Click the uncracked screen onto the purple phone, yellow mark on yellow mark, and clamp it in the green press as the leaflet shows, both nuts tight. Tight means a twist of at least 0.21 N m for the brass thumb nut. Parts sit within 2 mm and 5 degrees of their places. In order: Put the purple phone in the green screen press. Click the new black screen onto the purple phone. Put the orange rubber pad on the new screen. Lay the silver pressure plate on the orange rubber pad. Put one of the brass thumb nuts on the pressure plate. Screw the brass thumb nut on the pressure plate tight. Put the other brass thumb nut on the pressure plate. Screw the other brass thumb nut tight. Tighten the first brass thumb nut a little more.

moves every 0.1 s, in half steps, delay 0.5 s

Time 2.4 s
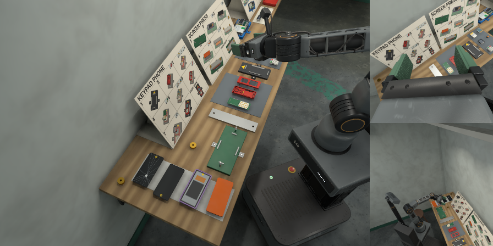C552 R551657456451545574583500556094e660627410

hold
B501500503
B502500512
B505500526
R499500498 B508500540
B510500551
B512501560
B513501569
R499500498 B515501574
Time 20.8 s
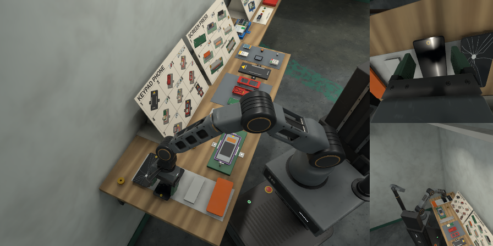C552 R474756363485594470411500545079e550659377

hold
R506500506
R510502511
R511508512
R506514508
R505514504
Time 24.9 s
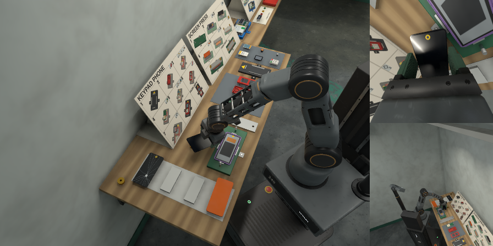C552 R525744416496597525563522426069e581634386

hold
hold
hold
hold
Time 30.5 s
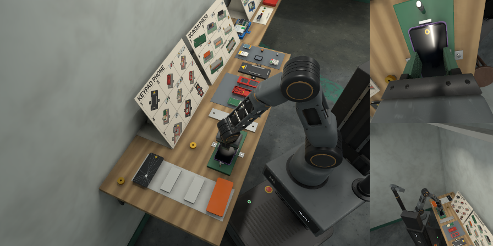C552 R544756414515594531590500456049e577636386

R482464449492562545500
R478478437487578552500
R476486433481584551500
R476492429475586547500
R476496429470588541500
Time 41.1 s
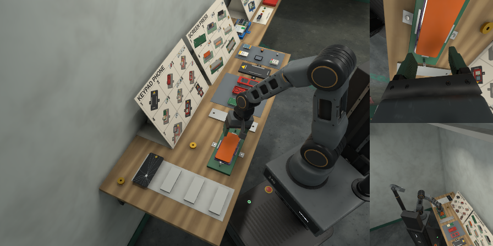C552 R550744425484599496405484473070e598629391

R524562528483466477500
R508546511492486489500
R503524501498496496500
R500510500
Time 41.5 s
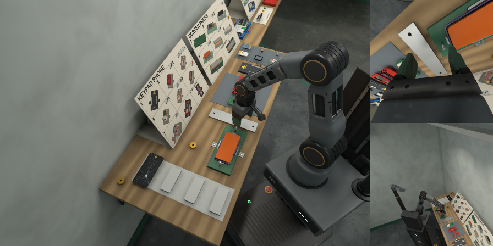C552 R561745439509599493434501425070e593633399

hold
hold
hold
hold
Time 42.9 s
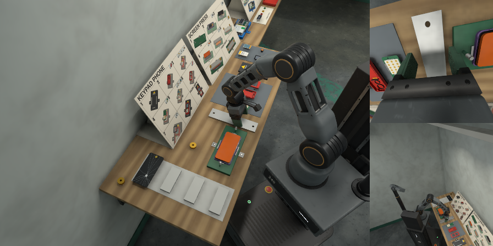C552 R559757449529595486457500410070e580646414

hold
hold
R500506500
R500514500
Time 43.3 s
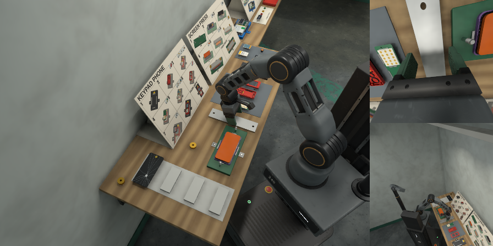C552 R555757450529595486457500410070e578647415

R500518500
R500518500
R500514500
R500510500
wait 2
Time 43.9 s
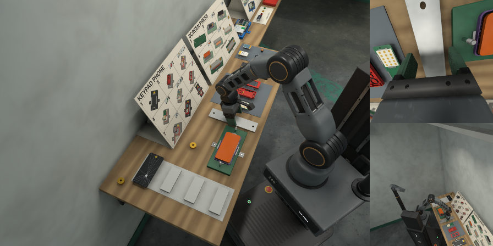C552 R555759450529595486457500410070e577649416

R500500500500500500479
hold
hold
hold
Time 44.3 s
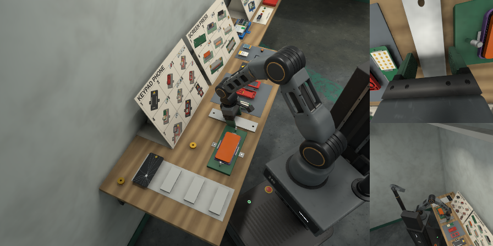C552 R555762450529595486457500410070e577650417

hold
hold
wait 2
R500500500500500500491
hold
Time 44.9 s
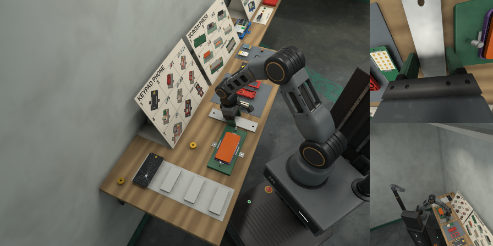C552 R555762450529595486457500410056e577650417

hold
R500480500
R498458496501494502500
R494430480501476506500
R488414461500454509500
R481424442501432511500
R479450430501416511500
R478478424501410506500
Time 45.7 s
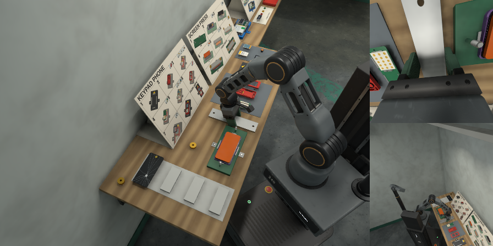C552 R555760450529595486458500409055e578648415

R477492422502408504500
R475504423504408500500
R476508425505410497500
R480514432506418494500
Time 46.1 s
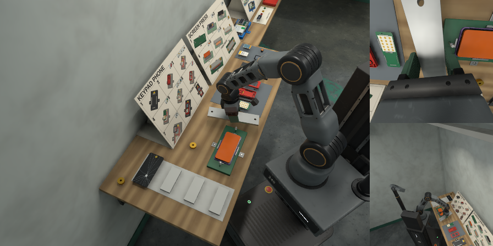C552 R552745441525597498495499400055e585636400

R483516439505428493500
R487512455505448493500
R491508471503468494500
R496504488501486497500
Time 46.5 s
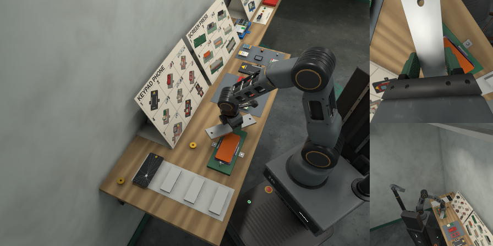C552 R547744425519597516558502419055e587632389

hold
R500498500500500500500
hold
hold
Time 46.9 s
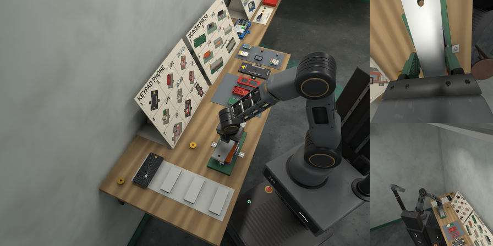C552 R544747414514595528589501454055e585632384

hold
hold
R502504499
R502512499
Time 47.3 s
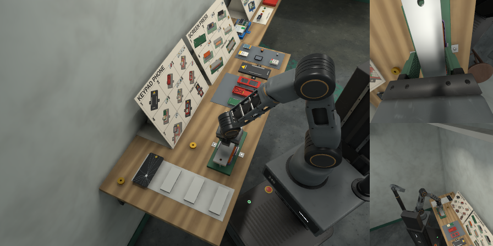C552 R543748413514595529590500457055e585632384

R500520500
R499524498
R499524498
R502518499
R500512500
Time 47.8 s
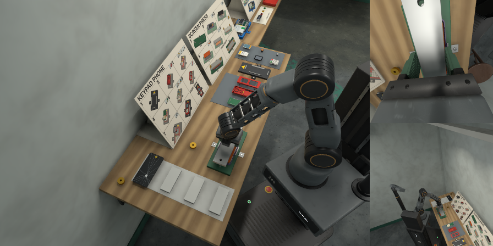C552 R544749413514595529590500457055e584633384

R500506500
hold
R500500500
hold
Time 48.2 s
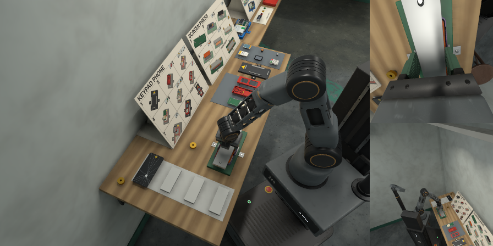C552 R543754413514595529590500457055e579635385

hold
R500502500500500500510
hold
hold
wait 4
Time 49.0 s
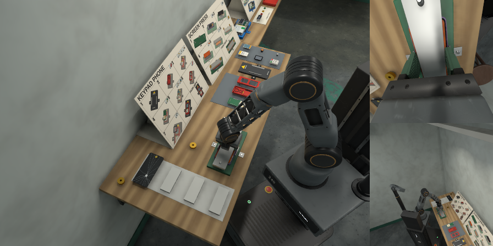C552 R543755413514595529590500457055e579635386

hold
R500486500500500500483
R494472501
R463468504496498509500
R428476504490498519500
R404490506483498520500
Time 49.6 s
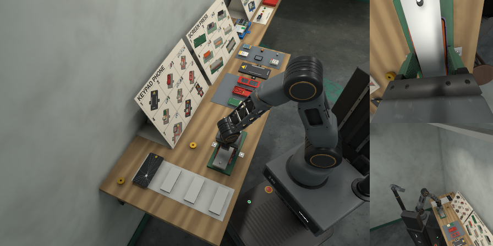C552 R543755413514595529590500457065e579635386

R396502505482498517500
R394514504479498511500
R396520505477498508500
R410526505477498503500
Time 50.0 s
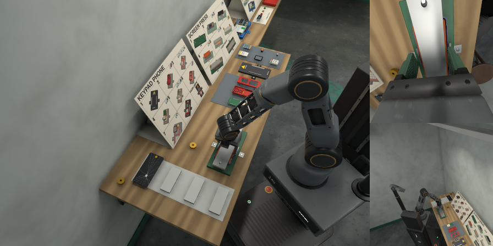C552 R541751413511595528591502458061e581634385

R427528503479500500500
R454526502485500497500
R476522501492500498500
R491512500
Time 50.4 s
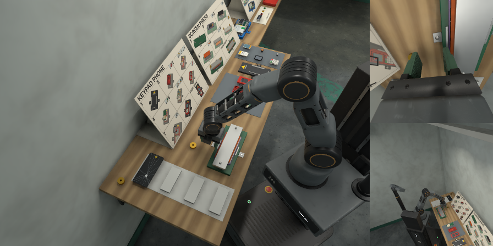C552 R517751414499599514591507458048e571641390

hold
hold
hold
hold
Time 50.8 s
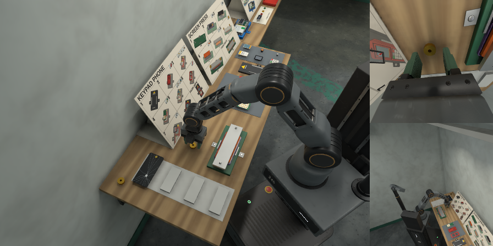C552 R504756414500600501591500458048e562649394

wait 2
R504504503500500500494
R506508503
R505514502
R503520501
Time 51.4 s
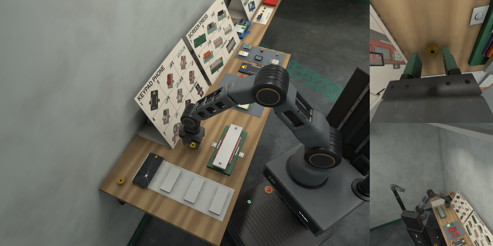C552 R503757414500600500591500458048e561649394

R500522500
R500518500
R500512500
R500508500
hold
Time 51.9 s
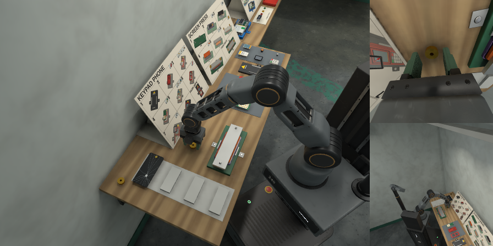C552 R504759415500600500591500458044e561650394

hold
R500500500500500500478
hold
hold
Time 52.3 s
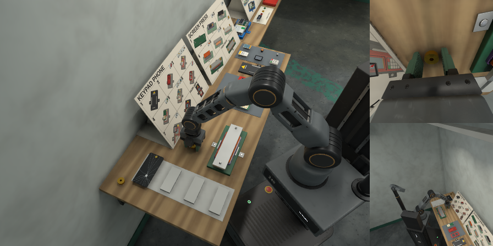C552 R504763415500600500591500458042e559652395

hold
hold
hold
hold
R502500499500500500492
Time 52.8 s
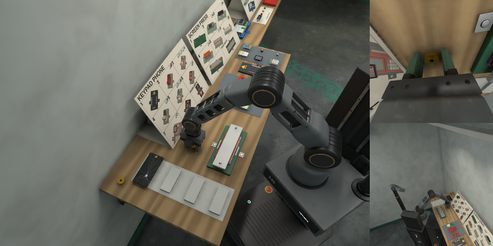C552 R504763415500600500591500458033e559652395

hold
hold
hold
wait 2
R500482500500498500500
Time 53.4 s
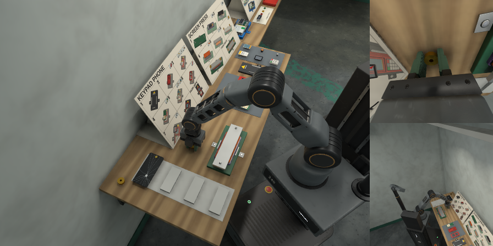C552 R504763415500600500591500458027e559652395

R506464494500492500500
R525448475500466500500
R545444456500438500500
R559452441500418500500
R566464436499410498500
R567476435499406498500
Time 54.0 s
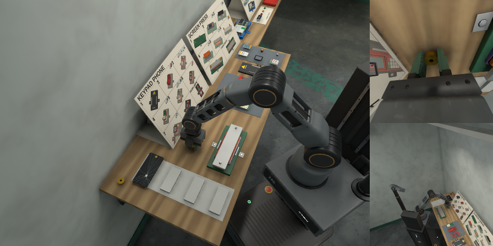C552 R505759415500600500592500460027e561650394

R567482435499408498500
R562488442499416498500
R553492451499428498500
R536496465498448501500
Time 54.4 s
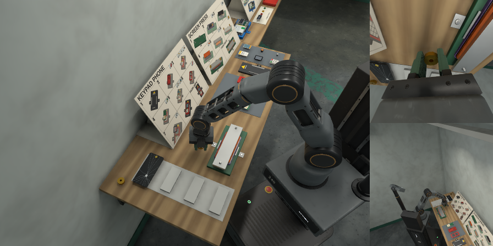C552 R516750404500600501599500512027e572639387

R522496477498468501500
R512498489499484498500
hold
hold
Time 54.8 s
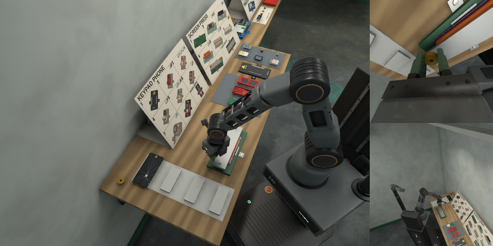C552 R529747392500600501575499567027e583633381

hold
hold
hold
hold
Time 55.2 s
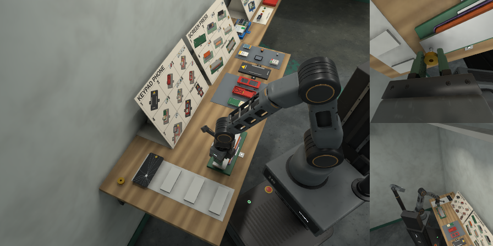C552 R532747388500600500563500577027e585632380

R499504498
R499510498
R499516498
R502520499
R502518499
R500516500
R498510501
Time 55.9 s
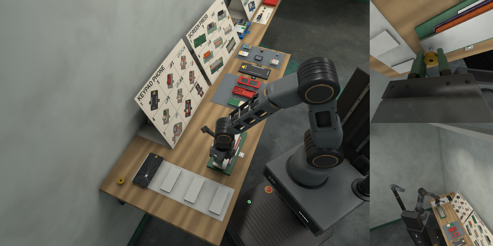C552 R532748388500600500563500577027e584632380

R498508501
hold
hold
hold
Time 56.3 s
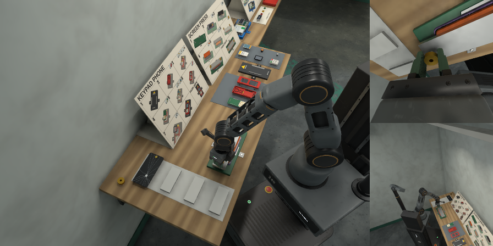C552 R532751388501600500563500577027e581633380

R498502501501548502490
R498502501501596502500
R498502501501618502500
R498502501501620502500
R498502501500620500500
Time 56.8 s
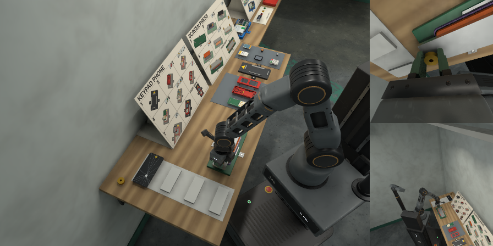C552 R532752388501600500563500577027e581634380

R498502501500620500500
R499502503500620500500
R499502503500620500500
R499502503502622499500
